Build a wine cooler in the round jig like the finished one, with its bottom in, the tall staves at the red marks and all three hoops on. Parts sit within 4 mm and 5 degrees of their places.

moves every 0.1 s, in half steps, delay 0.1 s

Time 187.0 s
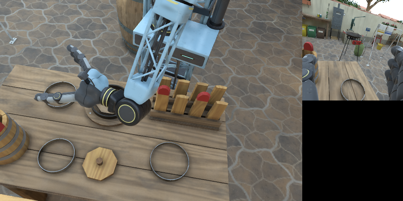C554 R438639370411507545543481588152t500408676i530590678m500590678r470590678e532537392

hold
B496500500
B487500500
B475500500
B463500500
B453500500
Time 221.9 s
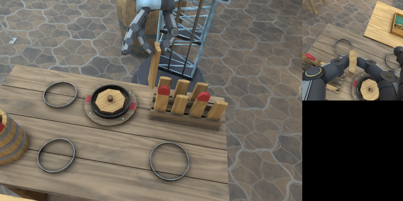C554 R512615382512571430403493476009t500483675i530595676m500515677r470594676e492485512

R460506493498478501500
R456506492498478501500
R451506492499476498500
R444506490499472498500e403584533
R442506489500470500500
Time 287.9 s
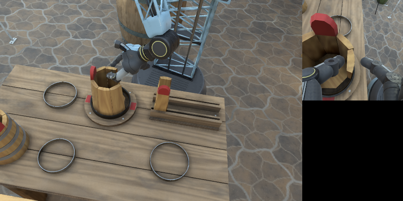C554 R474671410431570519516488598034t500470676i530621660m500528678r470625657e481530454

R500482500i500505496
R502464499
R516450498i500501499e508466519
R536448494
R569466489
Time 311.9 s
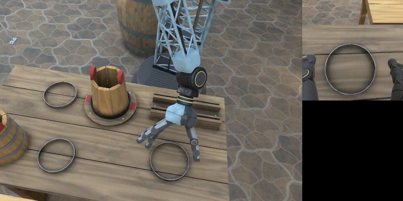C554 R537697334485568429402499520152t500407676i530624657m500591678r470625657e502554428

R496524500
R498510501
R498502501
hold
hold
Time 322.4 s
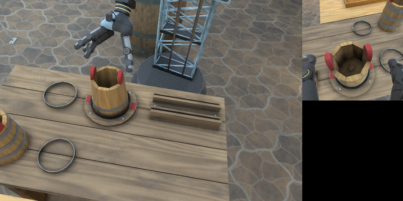C554 R467648405474566430408507540152t500407676i530624657m500591678r470625657e482495502

R380478508503512501500
R373500507503516501500
R376516508503518501500
R381530505503518503500
R392552505505518502500
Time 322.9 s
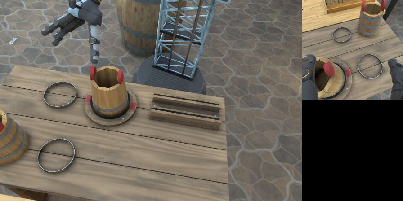C554 R435645407465568435414505551152t500407676i530624657m500591678r470625657e475499506

R411578504505518502500
R438602502503520503500
R466618501503520503500
R487626499505518502500e469586409
R497626499505518502500e475590408
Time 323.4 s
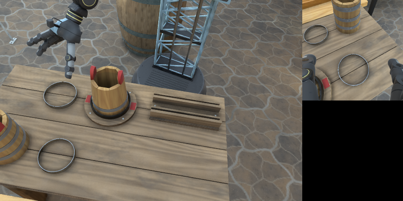C554 R416670408455570445424502565152t500407676i530624657m500591678r470625657e463519490

R504618498503516503500e478592420
R506604500503512501500e480586441
R504586500e481572460
R504562500e485556474
R503538501e488536487
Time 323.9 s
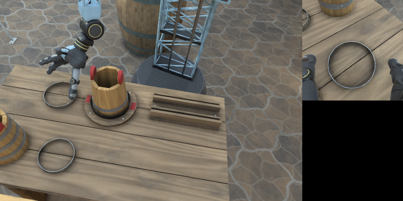C554 R416698408449571451431500572152t500407676i530624657m500591678r470625657e457540477

R503516501
hold
hold
hold
R500518500
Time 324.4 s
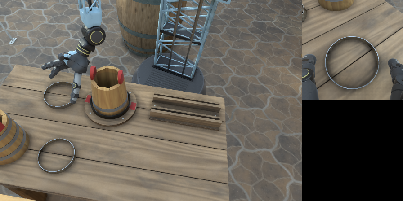C554 R416701408449571451431500572152t500407676i530624657m500591678r470625657e456542476

R502536499501502502500
R501542497
R502536499
R501522502
hold
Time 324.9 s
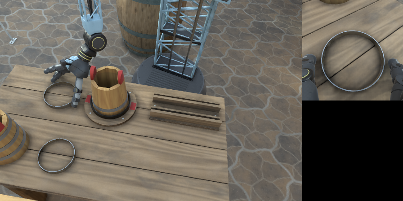C554 R416710408448571452431499573152t500407676i530624657m500591678r470625656e454550473

hold
Rr500499501
Rt500502500m500498500
Rt500505500m500495500
Rt500508500m500492500
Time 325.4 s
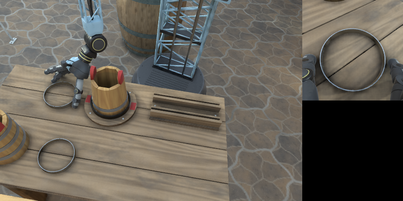C554 R416710408448571452431498573152t500408676i530624657m500589679r470626656e455550473

Rt500511500m500490499
Rt500508501m500499500
Rt500506503i500497502m500493503r500497503
Rt500517504i500493506m500475504r500494506
Rt500527505i500492506m500458503r500492507
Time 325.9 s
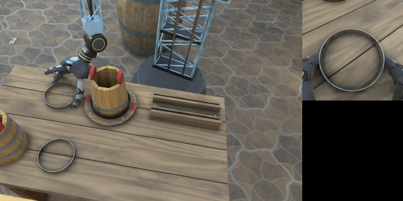C554 R416710408448571452431499572140t500416677i530622659m500579680r470626656e454550473

Rt500529504i500492506m500460501r500491507
Ri500492506
Ri500492505
Ri500492505r500492506
Ri500492505
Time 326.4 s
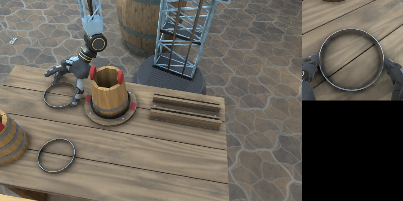C554 R416710408448571452431498573136t500418677i530608669m500577680r470623658e455550473

R499502498i500492505
R501486497i500492505m500460502r500492506
R501466497i500492504
R500436500497498499500r500492506
R501412502497496499500i500496502m500459502r500492505
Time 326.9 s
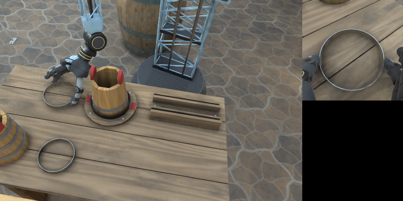C554 R416703408448571452431499572136t500418677i530597675m500578680r470614665e456543475

R498390501500492500500r500492505
R500380500501486502500r500492505
R504374500501484502500i500499500r500493504
R511374500501484502500r500493504
R531378496501482502500r500493504
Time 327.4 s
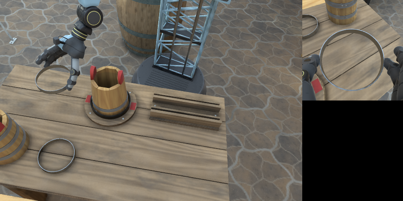C554 R417674408453570447424498565136t500418677i530594676m500577680r470603672e466516488

R553388493501482502500
R578408490501484502500r500494503
R600428485501484502500
R612446482501484502500e569446500
R618458482501482502500e566454492
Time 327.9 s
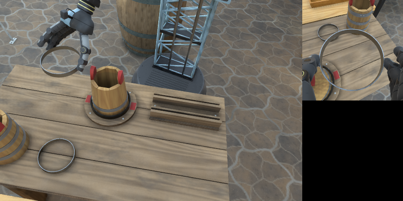C554 R440647405461570440414495551136t500418677i530594676m500577680r470595676e484495495

R621466483499482503500e562462492
R619472484499484503500e557468492
R609490486501488502500
R592510486500490500500
R556528490
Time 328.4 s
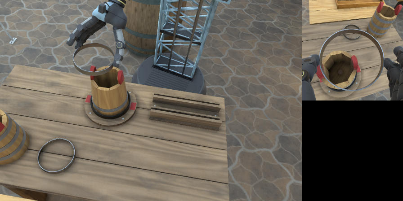C554 R468642401466569436409493541136t500418677i530594676m500577680r470595676e498488490

R522534495
R504524500
hold
hold
hold
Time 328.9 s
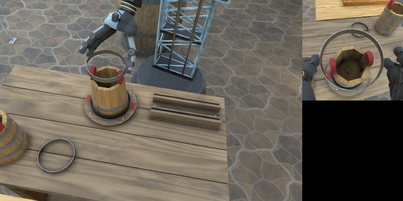C554 R473648401468569435408494539136t500418677i530594676m500577680r470594676e496492486

R498516501
R497532503
R497546503499500503500
R497556503
R501562502
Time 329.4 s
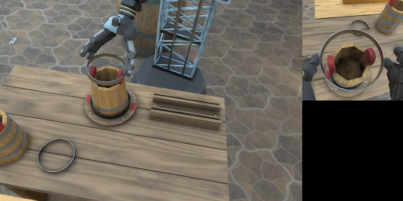C554 R473657401467568435408493539136t500418677i530594676m500577680r470594676e489499480

R500566500
R500566500
R500566500
R501560502
R501554502
